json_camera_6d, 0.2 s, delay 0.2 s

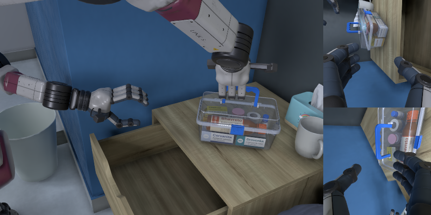R 190 -78 816, 23 18 96, -9 98 -16, 62, tips 0 -40 145, 23 39 147, 0 39 147, -23 39 147. L -68 9 916, 95 18 26, -29 82 49, 67, tips 0 43 145, 23 -41 146, 0 -41 146, -23 -42 146. Camera 807, 0 -83 -55
{"right": {"position": [0.190, -0.078, 0.816], "rotation": [0.969, 0.048, -0.241, -0.089, 0.983, -0.160], "gripper": 0.062, "thumb": [0.000, -0.040, 0.145], "index": [0.023, 0.039, 0.147], "middle": [0.000, 0.039, 0.147], "ring": [-0.023, 0.039, 0.147]}, "left": {"position": [-0.068, 0.009, 0.916], "rotation": [0.124, 0.546, -0.829, -0.293, 0.818, 0.495], "gripper": 0.067, "thumb": [0.000, 0.043, 0.145], "index": [0.023, -0.041, 0.146], "middle": [0.000, -0.041, 0.146], "ring": [-0.023, -0.042, 0.146]}}

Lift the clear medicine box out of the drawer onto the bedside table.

{"right": {"position": [0.156, -0.095, 0.751], "rotation": [0.971, 0.051, -0.233, -0.090, 0.982, -0.163], "gripper": 0.082, "thumb": [0.000, -0.051, 0.145], "index": [0.023, 0.049, 0.147], "middle": [0.000, 0.050, 0.147], "ring": [-0.023, 0.049, 0.147]}, "left": {"position": [-0.068, 0.010, 0.916], "rotation": [0.125, 0.546, -0.829, -0.294, 0.818, 0.494], "gripper": 0.067, "thumb": [0.000, 0.043, 0.145], "index": [0.023, -0.042, 0.146], "middle": [0.000, -0.041, 0.146], "ring": [-0.023, -0.041, 0.146]}}
